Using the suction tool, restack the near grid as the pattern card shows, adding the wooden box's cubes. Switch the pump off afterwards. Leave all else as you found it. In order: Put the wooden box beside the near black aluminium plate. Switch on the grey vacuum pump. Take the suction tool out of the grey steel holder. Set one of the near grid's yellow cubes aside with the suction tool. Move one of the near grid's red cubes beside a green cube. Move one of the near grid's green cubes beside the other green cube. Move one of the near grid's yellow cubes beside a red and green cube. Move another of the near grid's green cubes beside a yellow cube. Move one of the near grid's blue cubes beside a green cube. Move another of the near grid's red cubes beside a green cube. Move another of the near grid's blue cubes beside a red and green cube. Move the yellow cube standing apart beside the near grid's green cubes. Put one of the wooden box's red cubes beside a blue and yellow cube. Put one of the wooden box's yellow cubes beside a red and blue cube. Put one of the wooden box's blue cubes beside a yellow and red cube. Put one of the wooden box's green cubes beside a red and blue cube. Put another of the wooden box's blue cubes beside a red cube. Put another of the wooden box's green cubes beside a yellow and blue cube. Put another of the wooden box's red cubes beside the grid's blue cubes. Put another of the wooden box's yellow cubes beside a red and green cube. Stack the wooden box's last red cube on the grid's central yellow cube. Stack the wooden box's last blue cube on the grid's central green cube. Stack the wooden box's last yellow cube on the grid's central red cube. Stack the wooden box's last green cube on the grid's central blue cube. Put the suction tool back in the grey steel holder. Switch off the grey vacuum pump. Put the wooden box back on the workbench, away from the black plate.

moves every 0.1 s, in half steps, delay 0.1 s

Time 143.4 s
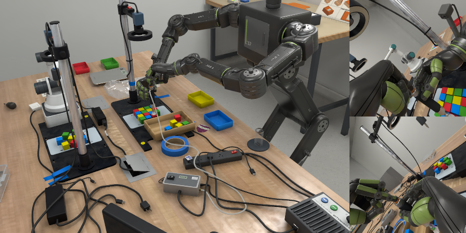C531 R466675601538502408408494461018t515528625i521562626m504560625r488559621l472557609e503635706 L469666598444583502577553465000t521456580i517452625m506456574r490460566l478461560e564638529

R504470498 L502464499e494468497
R505468497 L505452497
R517468489 L518450488
R535474476 L534456475
R557484458e501508497 L554472457
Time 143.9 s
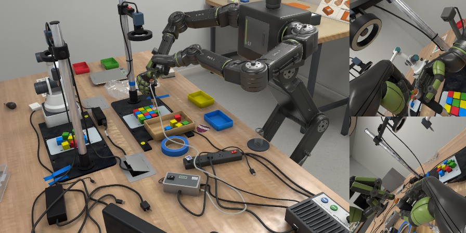C531 R470666599538502408408493461018t515528625i521562626m504560625r488559621l472557609e504632709 L472654596444583502577553465000t521456580i517452625m506456574r490460566l478461560e566629525

R571494446e500526488 L571490446
R576500443498500501500e502538483 L574500444
R572504447e503540480 L569504447
R551502463500502500500e501528481 L551504463
R533504477 L533506477
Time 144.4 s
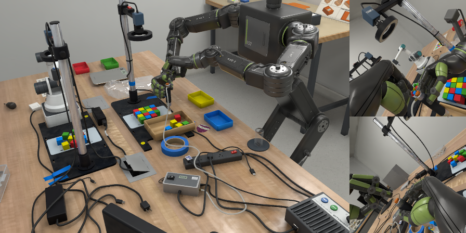C531 R487667585538502407408493462018t515528625i521562626m504560625r488559621l472557609e504640705 L490654582443582502577554465000t521456580i517452625m506456574r490460566l478461560e582629511

R518502490 L516504491
hold
hold
L502498499
R502500499 L504500498
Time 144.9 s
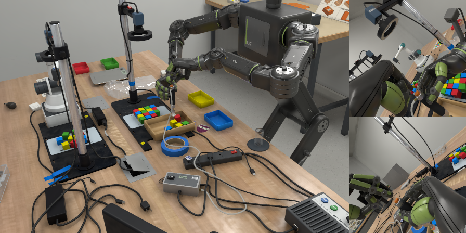C531 R489667584538502407408493462018t515528625i521562626m504560625r488559621l472557609e504642705 L491655581444583502577553465000t521456580i517452625m506456574r490460566l478461560e584629510

R500514500498500501500 L504514500501500497500
R501530502 L503528501
R501532502 L503532501
R503524501 L503526501
R503516501 L503516501
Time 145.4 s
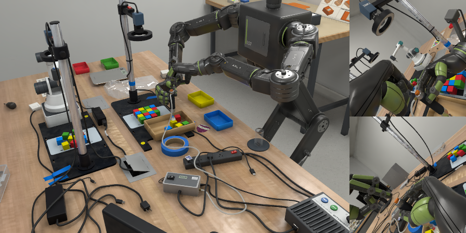C531 R489674584538502407408493462018t515528625i521562626m504560625r488559621l472557609e505645703 L492661580445583502578552465000t521456580i517452625m506456574r490460566l478461560e585633511

R503508501 L503508501
R502496499 L503498501
R502488499 L502486499
R500472500 L502470499
R501460502 L501460502
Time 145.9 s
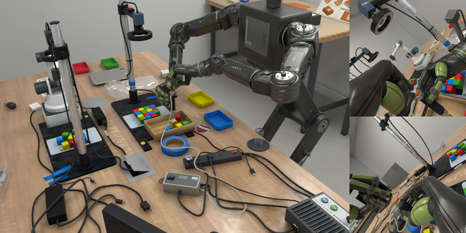C531 R489674584538502407408493462018t516528625i521562626m504560625r488559621l472557609e505645703 L492661580445583502578552465000t521456580i517452625m506456574r490460566l478461560e585633511

R497456511 L494456510e485466501
R487458523500502500500 L487458523
R469472547500504500500e504470532 L469474547
R454492566500506500500e508468539 L452492567
R448504572498506501500e511476537 L449504573
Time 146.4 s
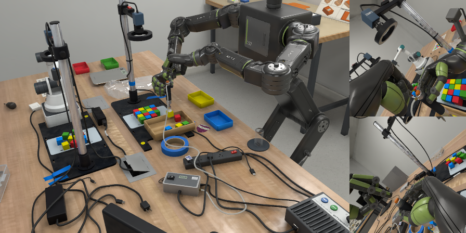C531 R482665593535502406406493465018t516528625i521562626m504560625r488559621l472557609e506637712 L484652590445584502578552465000t521456580i517452625m506456574r490460566l478461560e574627517

R456510565498506501500e511484528 L456510565
R470514546 L470514546
R486514524500502500500 L486514524
R496506509 L498508508
hold
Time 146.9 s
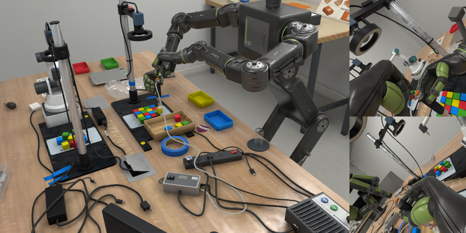C531 R474669604532501405405492468018t516528625i521562626m504560625r488559621l472557609e508635716 L477656601445584502578552465000t521456580i517452625m506456574r490460566l478461560e564630527

L502498499
R502498499
hold
R504500498 L503500501499502503500
R504504498503502501500 L503506501
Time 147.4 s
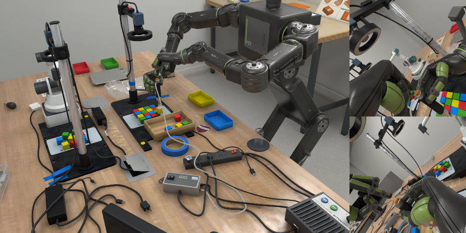C531 R474669604532501405405492468018t516528625i521562626m504560625r488559621l472557609e508635716 L476656601444583502577553464000t521456580i517452625m506456574r490460566l478461560e564631527

R504514498 L504520498501500502500
R504522500500500500500 L502532499
R500526500 L497536499
R495524498 L494532501
R496516500 L496522502
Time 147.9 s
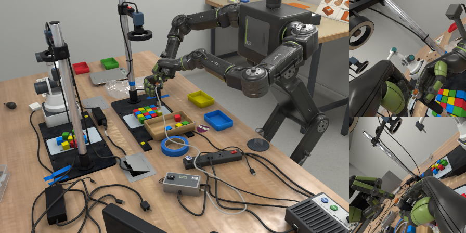C531 R473675604531502405405492469018t516528625i521562626m504560625r488559621l472557609e507638714 L475664601444583503577553464000t521456580i517452625m506456574r490460566l478461560e565637528

R500506500 L502514499e499504503
L504510498
L504508498
L504506500
R502496499
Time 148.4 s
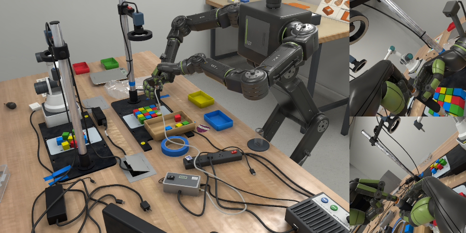C531 R472676605531502405405493469018t516528625i521562626m504560625r488559621l472557609e507639713 L475667602444583503577553464000t521456580i517452625m506456574r490460566l478461560e565639528

R502492499 L502494499
R502484499 L502486499
R504476498 L504480498i500501500
R504474498 L504476498
R502470499 L502464499
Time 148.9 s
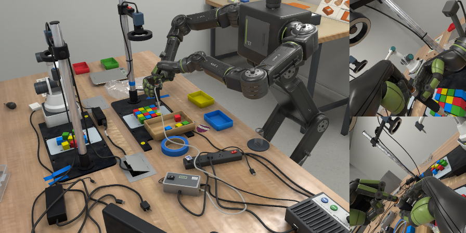C531 R472673604531502405405493469018t515528625i521561626m504560625r488559621l472557609e508637715 L475664601444583503577553464000t521456580i517452625m506456574r490460566l478461560e565637528

R506468499 L506452499
R526470490500506500500e507500512 L526450488
R552472478500512500500e511510517 L548454476
R572484470500516500500e510526506 L569472467e542482456
R585494463500518500500e504532491 L578490464e552492453
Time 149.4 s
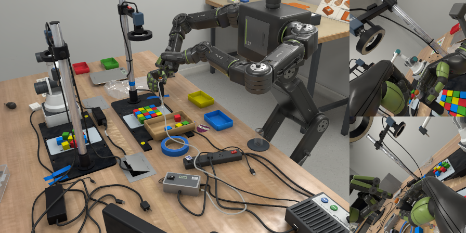C531 R479666602525502403404493475018t515528625i521562626m504560625r488559621l472557609e509637718 L482653598444583503577553464000t521456580i517452624m506456574r490460566l478461560e567631524

R575502466500516500500 L570502466e550500459
R553508476501512502500 L552508474
R532508487501508502500 L529508486
R513502495 L511504496
hold
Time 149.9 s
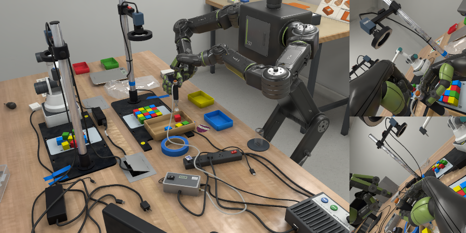C531 R494668595513502401401492486018t515528625i521562626m504560625r488559621l472557609e509644714 L496654591444582503577554464000t521456580i517452624m506456574r490460566l478461560e579631514

hold
R503500501 L503500501
R503514501499500498500 L504514500
R504528500 L504528500
R504530500 L502530499500498500500
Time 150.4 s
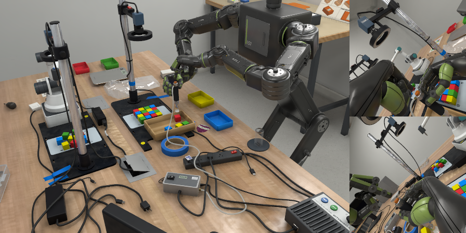C531 R494671595514502401401493486018t515528625i521562626m504560625r488559621l472557609e510646713 L496658592444583503577553464000t521456580i517452624m506456574r490460566l478461560e579633514

R503526501 L502526499
R503518501 L503518501
R503508501 L503508501
R502496499 L503496501
R502488499 L502486499
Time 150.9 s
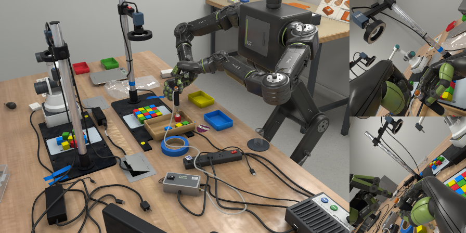C531 R494675595514501401401493486018t516528625i521561626m504560625r488559621l472557609e510648713 L496662592444583502577553465000t521456580i517452624m506456574r490460566l478461560e580637515

R502472499 L502472499
R500460500 L500462500e492468498
R492454507500498500500 L492454507
R476454515498496501500 L481456515
R451468527498492501500e503466526 L453470530
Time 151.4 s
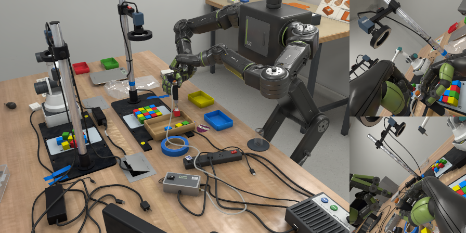C531 R491666596515501401401493485018t516528625i521562626m504560625r488559621l472557609e510643716 L493653593444583502577553465000t521456580i517452624m506456574r490460566l478461560e576630516

R426484540500488500500 L429486541
R415492549500486500500 L419492548
R418496549500488500500 L419492548
R420492546500488500500e488462500 L423490547e446486564
R429492541502488499500 L432490542
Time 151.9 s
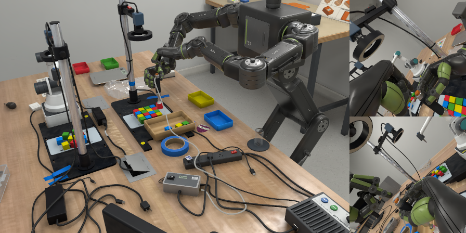C531 R469663609526501404404493474018t516528625i521562626m504560625r488559621l472557609e511634721 L472650606445583502577553465000t521456580i517452624m506456574r490460566l478461560e560627531

R447492529502490499500 L448492530
R467494518500494500500 L468494520
R488494507 L487496509
R500496500
hold
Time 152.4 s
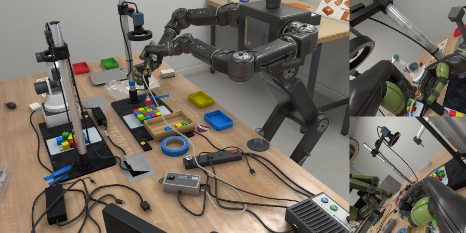C531 R461663614531501405405493469018t516528625i521562626m504560625r488559621l472557609e508630719 L463650611444583502577553465000t521456580i517452624m506456574r490460566l478461560e555626539

hold
hold
Rt498515495i499494498r500499500
hold
hold
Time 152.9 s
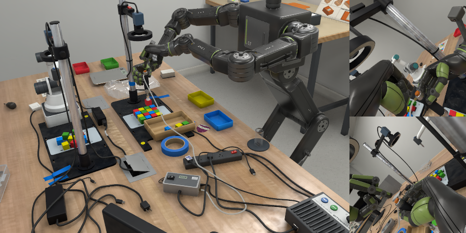C531 R461663614531501405405493469017t515528624i521561625m504560625r488559622l472557609e508630719 L463650611444583502577553465000t521456580i517452624m506456574r490460566l478461560e555626539

hold
hold
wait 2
R504498500500498500500 L504500498
R504502500 L504506498
R504512498 L504520498
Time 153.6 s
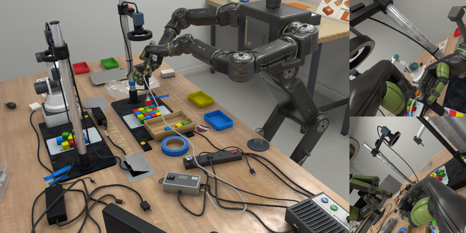C531 R461663614532501405406493468017t515528624i521561625m504560625r488559622l472557609e508630719 L463650611444583502577553465000t521456580i517452624m506456574r490460566l478461560e555627539

R504522498 L504530498
R502526499 L504536498
R502522499 L504532498
R504514498 L504524500
R504506500 L504512500
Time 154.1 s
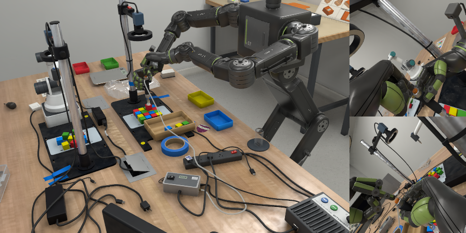C531 R461670614532501405406493468017t515528624i521561625m504560625r488559622l472557609e508634716 L463659610444583502577553465000t521456580i517452624m506456574r490460566l478461560e556633539

L503510501
L503510501
hold
R502496499 L504500498
R502490499 L504494498
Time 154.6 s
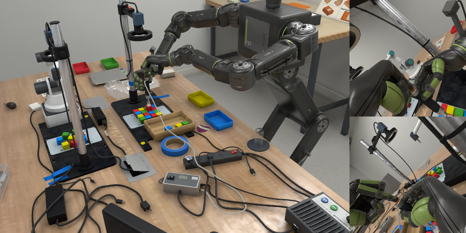C531 R461670614532501405406493468017t515528624i521561625m504560625r488559622l472557609e508634716 L463661611444583502577553465000t521456580i517452625m506456574r490460566l478461560e556635540

R504484498t500515496r500498499 L502488499e496482500
R504476498 L502480499e494476501
R502474499 L504474498e497484499
R502470499 L504464498i500501500
R506470494 L505456493
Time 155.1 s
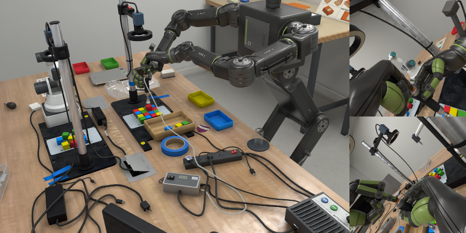C531 R461665614532501405406493468018t515528624i521561625m504560625r487559621l472557609e508631718 L463656611444583502577553465000t521456580i517452625m506456574r490460566l478461560e555630539

R519482469 L518462470
R535498440 L534478441i500499500
R547506415e485528460 L545494416e550490429
R551506406 L550504407
R555506404501498502500 L552506403i500498501
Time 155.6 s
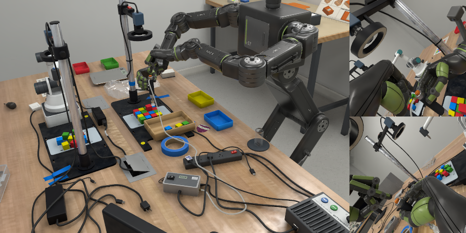C531 R470664597532501405406493468018t515528624i521561625m504560625r487559621l472557609e506637711 L472651594444583502577553465000t521456580i518455624m506456574r490460566l478461560e566627524

R553506410 L552506408499502498500i500498501
R552506412e496552443 L550508411
R548508417e496544438 L545508416
R537508434 L537510434
R524506457 L524508457
